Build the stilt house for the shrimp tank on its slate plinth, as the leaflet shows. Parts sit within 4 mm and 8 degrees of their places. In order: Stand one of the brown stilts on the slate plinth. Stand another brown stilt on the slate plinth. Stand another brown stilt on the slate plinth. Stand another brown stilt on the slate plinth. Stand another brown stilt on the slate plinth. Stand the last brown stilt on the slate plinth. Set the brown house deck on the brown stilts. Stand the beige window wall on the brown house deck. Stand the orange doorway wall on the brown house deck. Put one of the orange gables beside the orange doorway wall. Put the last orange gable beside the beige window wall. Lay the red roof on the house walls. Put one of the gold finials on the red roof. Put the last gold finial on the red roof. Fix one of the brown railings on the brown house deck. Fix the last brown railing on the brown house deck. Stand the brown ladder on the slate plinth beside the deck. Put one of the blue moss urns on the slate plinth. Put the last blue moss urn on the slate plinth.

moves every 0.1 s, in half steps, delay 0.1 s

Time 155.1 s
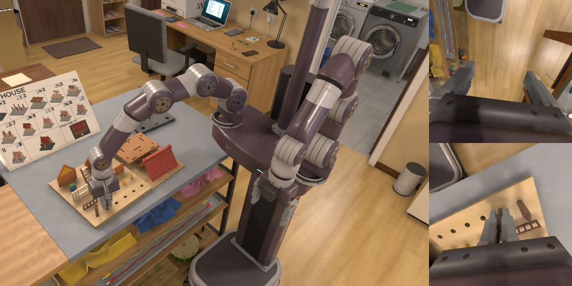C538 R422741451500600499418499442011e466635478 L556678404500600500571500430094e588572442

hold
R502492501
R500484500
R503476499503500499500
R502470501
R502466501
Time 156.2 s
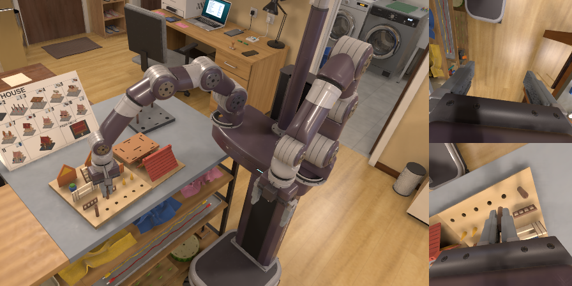C538 R423726460500600500418499442011e469621484 L556679404500600501571500430094e588572442

R517474603
R517478603501502498500
R517482603501504498500
R516484605
R516488605503502499500
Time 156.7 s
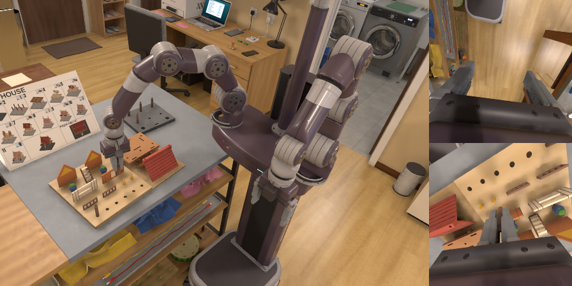C538 R427720487500600499417499444011e471610500 L556678404500600501571500430094e588572442

R516490605503502499500
R516496607
R514500606500502500500
R512504605502504501500
R514506606
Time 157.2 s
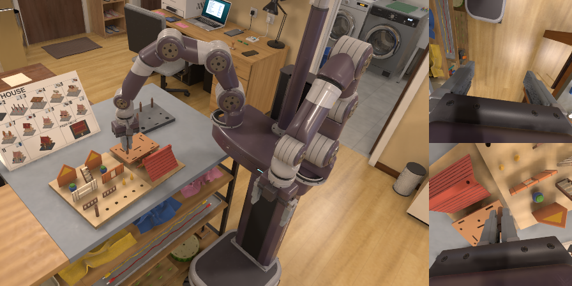C538 R431720516500600499416499446011e473606516 L556678404500600500571500430094e588572442

R512506605503502499500
R512506605
R511506607500502500500
R511508607502504501500
R512508605
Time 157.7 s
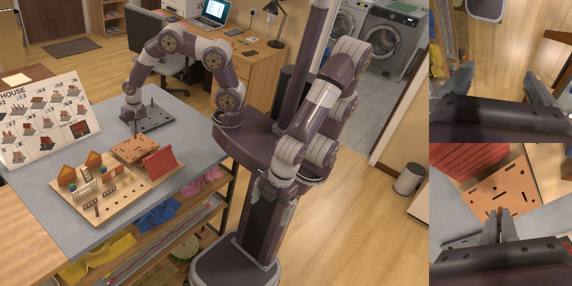C538 R434722545500600499414499448011e473608533 L556678404500600500571500430094e588572442

R512506605502502501500
R512506605
R512508605503502499500
R512508605503504499500
R514510606
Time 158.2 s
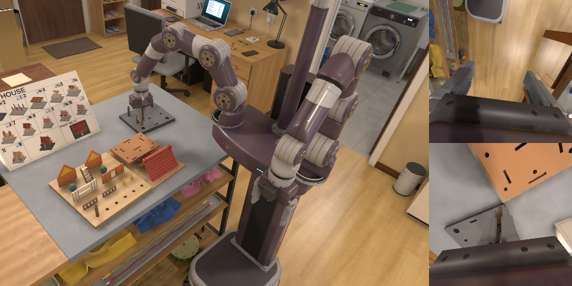C538 R437724573500600499413500450011e475614549 L556678405500600500571500430094e588572442

R512510605502502501500
R512514605502502501500
R512524596502502501500
R511532585502502501500
R506536552
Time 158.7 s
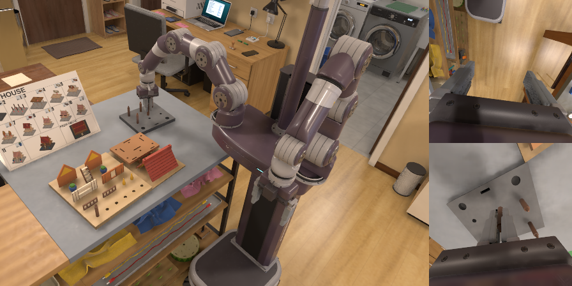C538 R440729598500600499413499452011e477622562 L556678405500600500571500430094e588572442

R502534519
R501520503
hold
hold
hold
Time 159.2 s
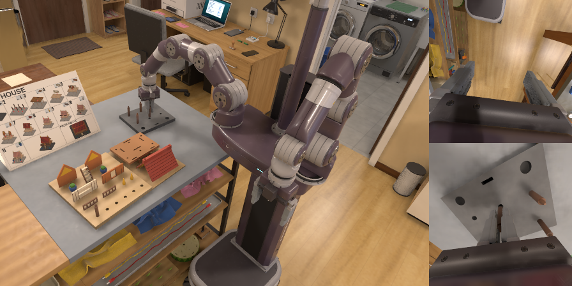C538 R440735602500600500412500452011e477630566 L556678404500600500571500430094e588572442

R500504500
R500508500
R501508498
R501506498502500501500
R503506499
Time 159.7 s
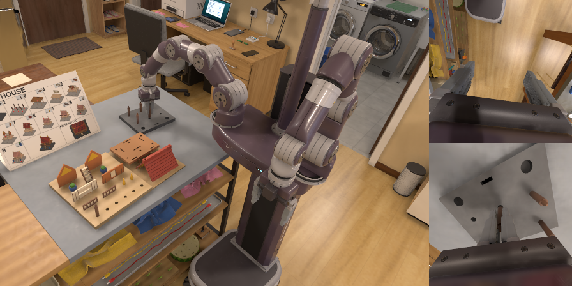C538 R440737602500600500412500452011e476631567 L556678405500600500571500430094e588572442

R503510499
R501516498
R501520498
R501512498
hold
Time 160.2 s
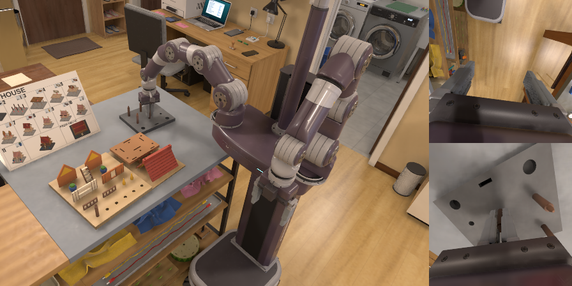C538 R440741602500600500412500452011e476634567 L556678405500600500571500430094e588572442

hold
hold
hold
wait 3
R501498498500500500515
hold
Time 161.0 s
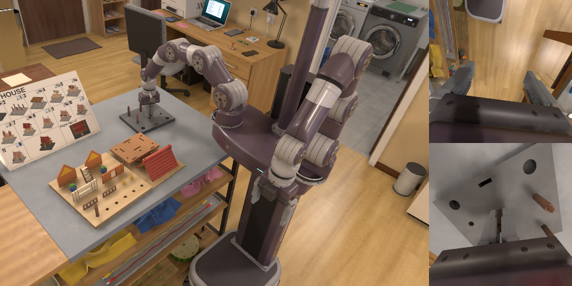C538 R440741602499600500412500452011e476634567 L556678405500600500571500430094e588572442

hold
hold
R503490499
R503474499
R501454498
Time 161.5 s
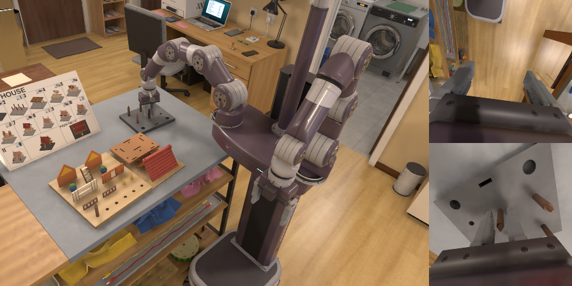C538 R440740602500600500412500452026e476634567 L556678405500600500571500430094e588572442

R501438498
R500432487
R497434463
R493450435
R487476410498498499500
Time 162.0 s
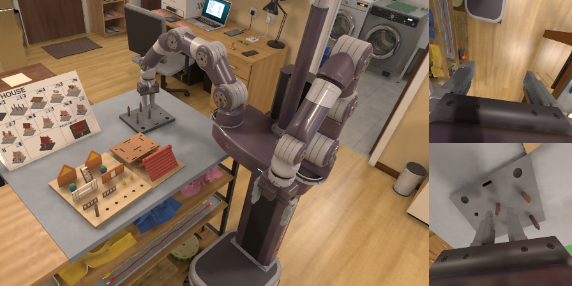C538 R439724597499600501412499452026e478621563 L556678405500600500571500430094e588572442

R485494396
R485498391498498499500
R486498389
R486500389498498499500
R487500392500496500500e492492438 Le498500499
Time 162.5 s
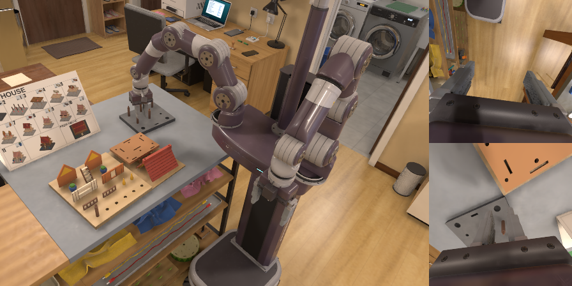C538 R434722566500600500413500450026e474611545 L556678404500600500571500430094e588572442

R487500392
R485498391497498501500
R486498389
R486498389498496499500
R485500391
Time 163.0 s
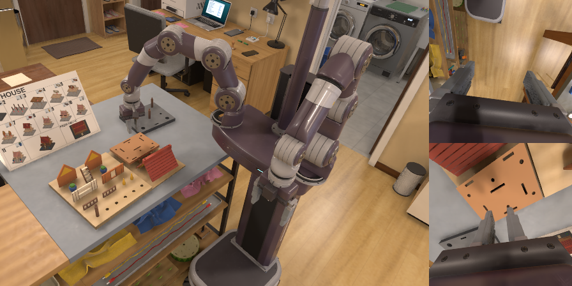C538 R430722537500600500415500448026e472609528 L556678404500600500571500430094e588572442

R485500391
R485500391499498502500
R487498392499496502500
R487498392
R485498391497498501500
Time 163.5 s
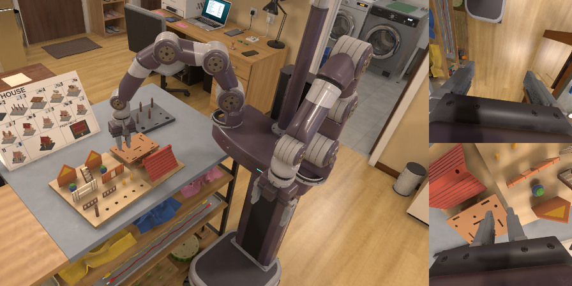C538 R426722511499600501416500446026e470610514 L556678404500600500571500430094e588572442

R485500391
R485500391498498499500
R485498391498496499500
R485498391
R485500391499498502500
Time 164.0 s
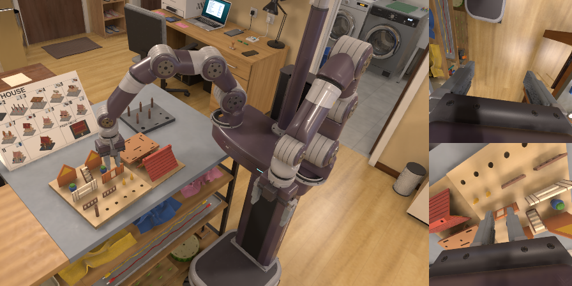C538 R421722478500600500417500445026e468616494 L555678404500600500571500430094e588572442

R484500393499496502500
R486498394
R486502394497498501500
R485506396
R490516418497498501500
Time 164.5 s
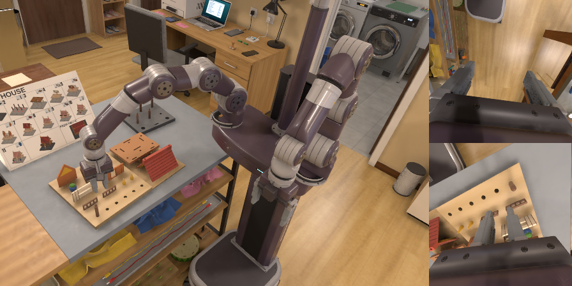C538 R417722449500600500418500443026e467627479 L556678404500600500571500430094e588572442

R495526454
R498524481
R500512496497500501500
hold
R502498501
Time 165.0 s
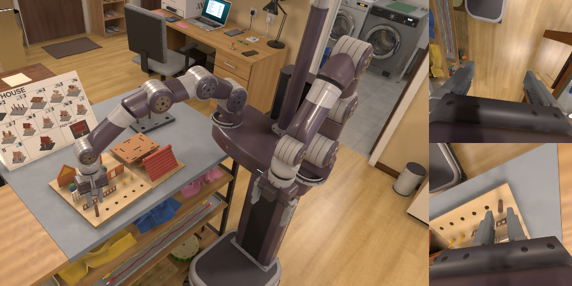C538 R416727443500600499418499442026e466633475 L556678404500600500571500430094e588572442

hold
hold
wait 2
R503498504
hold
hold
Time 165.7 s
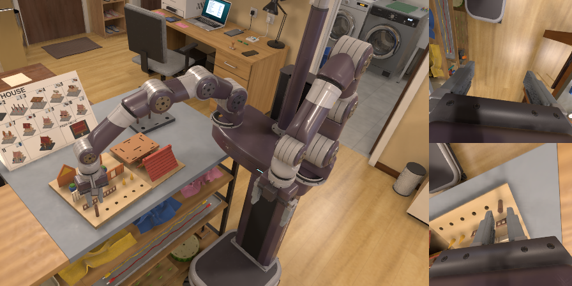C538 R416727443500600499418499442026e466633476 L556678404500600500571500430094e588572442

hold
R502512501
R502530501
R500546500
R500554500
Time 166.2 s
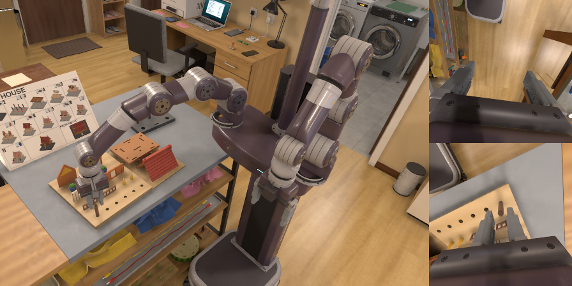C538 R416731443500600499418499442026e466636475 L556678404500600500571500430094e588572442

R502546501
R502530501
hold
hold
R502498501
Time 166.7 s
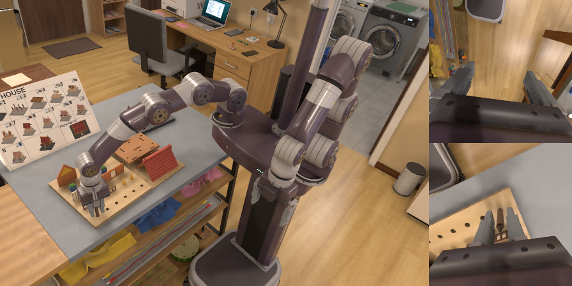C538 R415740443500600499418499442026e464644474 L556678404500600500571500430094e588572442

hold
R502498501500500500474
hold
hold
hold
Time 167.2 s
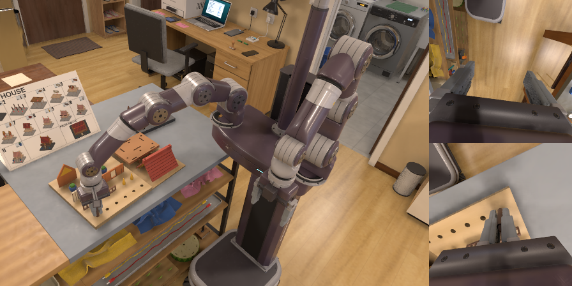C538 R416741443500600499418499442011e464644475 L556678404500600500571500430094e588572442

R502496501
R502490501
R502484501502500501500
R502476501
R502470501
R502466501
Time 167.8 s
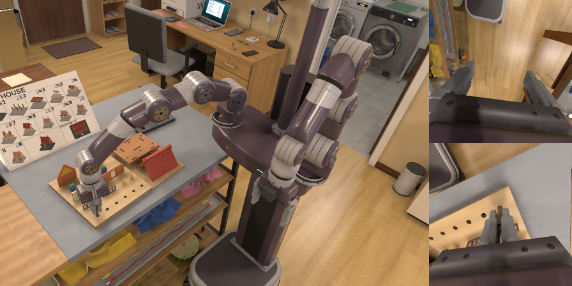C538 R415736443499600500418499442011e465640475 L556678404500600500571500430094e588572442

R505466504
R508460520
R512456541
R518460570
R522470593501502498500
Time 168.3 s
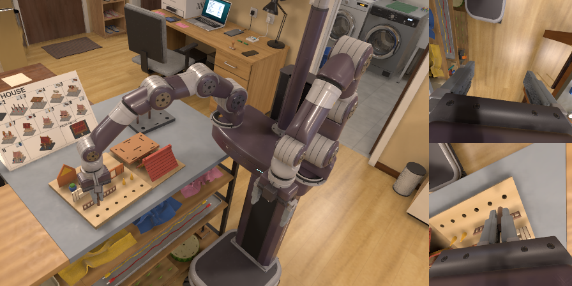C538 R417726451499600499418499442011e467627480 L556679404500600501571500430094e588572442

R527478601e503438550 Le498502499
R526482603501502498500
R524484602501502498500
R526484603
R526486603503502499500
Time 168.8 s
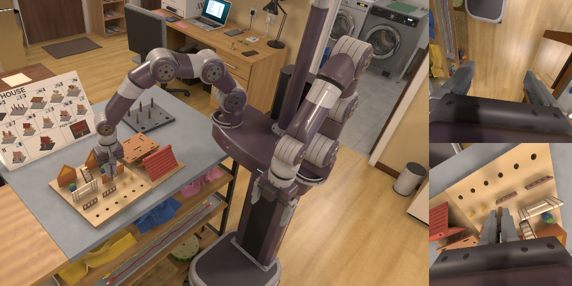C538 R423722476500600499417499444011e468615492 L556679404500600501571500430094e588573442

R526486603
R526490603501502498500
R525492605
R525496607502502501500
R525500607502504501500
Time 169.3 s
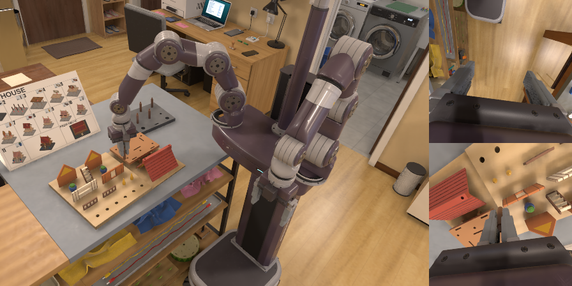C538 R430719504500600499416499445011e471607508 L556678404500600501571500430094e588573442

R524502604
R524504604
R523506606503502499500
R522506603
R524504604500502500500
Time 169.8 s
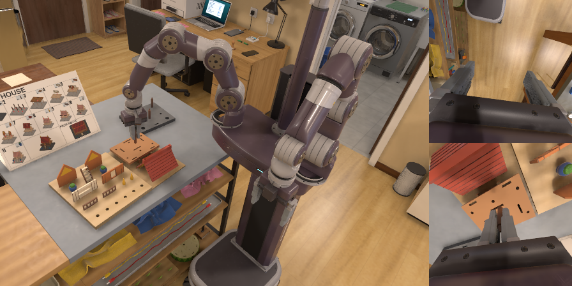C538 R436721535500600499415500447011e474605528 L556678404500600500571500430094e588573442

R524504604500502500500
R523506606503502499500
R522506603503502499500
R521506605502502501500
R524506604502502501500
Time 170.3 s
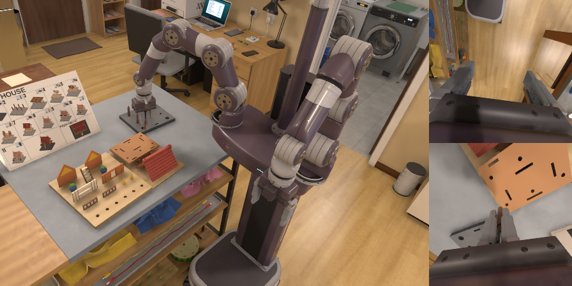C538 R442722564500600499414499449011e477608545 L556678404500600500571500430094e588573442

R524506604
R523506606503502499500
R524508604503502499500
R524508604502502501500
R524510604502502501500
